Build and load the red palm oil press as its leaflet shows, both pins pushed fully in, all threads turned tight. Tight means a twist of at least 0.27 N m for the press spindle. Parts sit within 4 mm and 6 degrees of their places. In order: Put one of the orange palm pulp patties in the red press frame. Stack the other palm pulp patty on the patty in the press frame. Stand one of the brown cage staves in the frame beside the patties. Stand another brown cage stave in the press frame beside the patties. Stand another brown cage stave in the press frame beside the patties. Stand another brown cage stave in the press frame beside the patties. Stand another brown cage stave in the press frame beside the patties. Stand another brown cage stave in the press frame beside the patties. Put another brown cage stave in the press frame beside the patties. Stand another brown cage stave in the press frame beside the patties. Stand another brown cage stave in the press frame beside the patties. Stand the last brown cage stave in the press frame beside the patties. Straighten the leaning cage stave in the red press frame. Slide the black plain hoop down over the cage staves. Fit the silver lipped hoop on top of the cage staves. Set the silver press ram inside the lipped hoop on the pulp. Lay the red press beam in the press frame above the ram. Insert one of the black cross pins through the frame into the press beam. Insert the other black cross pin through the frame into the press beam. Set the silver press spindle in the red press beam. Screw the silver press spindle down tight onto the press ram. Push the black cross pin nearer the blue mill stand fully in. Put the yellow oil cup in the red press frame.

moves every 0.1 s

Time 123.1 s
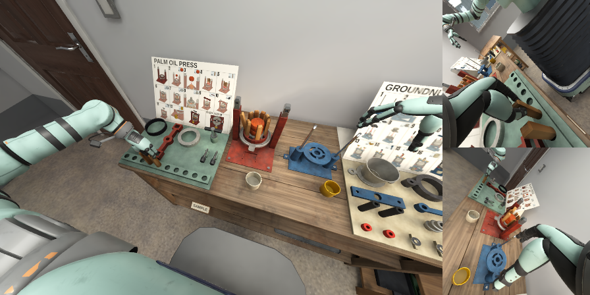C554 R591567306500600499432500573080t513490603i518589604m503590605e633546227 L427616326501600499405501530002t513471605i513449606m505463563e373559272 E518546

Lt501496498i501504498m500500499
Lt501492497i501508497m500500497
Lt501491497i501508497
L500497499m500500497
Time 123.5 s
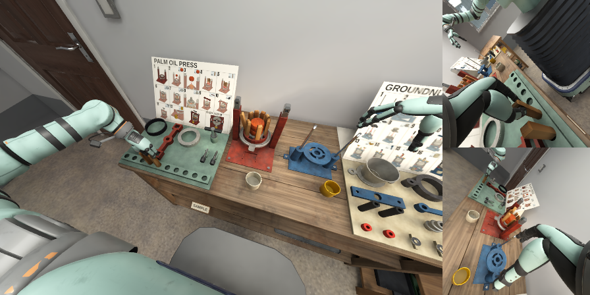C554 R591567306500600499432500573080t513490603i518589604m503590605e633546227 L427616326501600499405501530001t513471604i513450605m505463560e373559272 E518546

L501487499m500500497
L502476499500499500500
L509473499500493500500m500500497
L519475500500487500500
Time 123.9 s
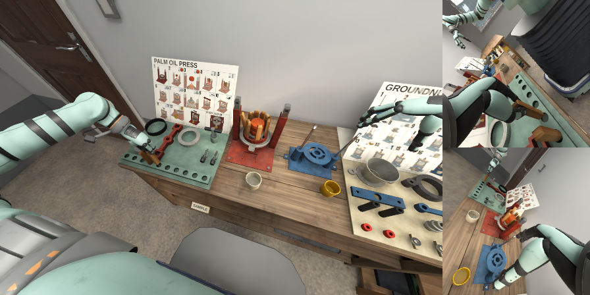C554 R591567306500600499432500573080t513490603i518589604m503590605e633546227 L428608326501600499403501525001t513471604i513450605m505463557e372554271 E518546

L533478502500483500500
L545482504500481499500m500500498
L551485505501480499500
L552488505501480499500
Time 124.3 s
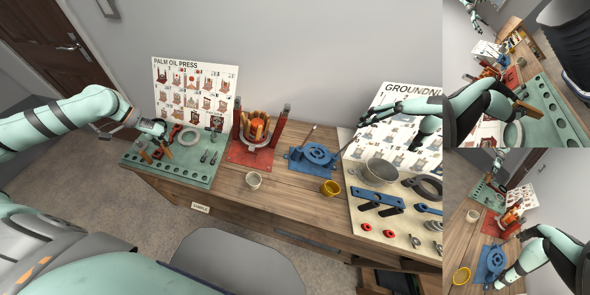C554 R591567306500600499432500573080t513490603i518589604m503590605e633546227 L447600328500600500400500497001t513471604i513450605m506463555e374549277 E518546

L553490504501481499500t501491498m500500498
L554491504501481499500
L554491504501481499500
L554491504501481499500e533526539
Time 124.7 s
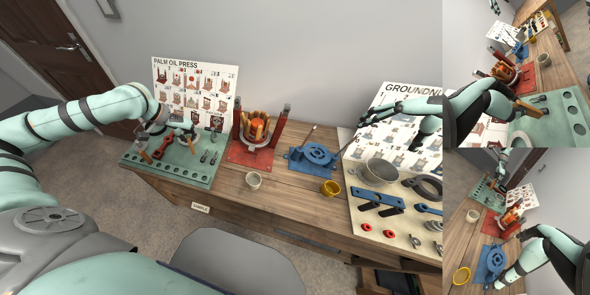C554 R591567306500600499432500573080t513490603i518589604m503590605e633546227 L470597330500600500405500468001t513470604i513450605m506463553e383554291 E518546

L555491505501481499500
L555492505501481499500
L555492505501481499500
L555492506502481499500
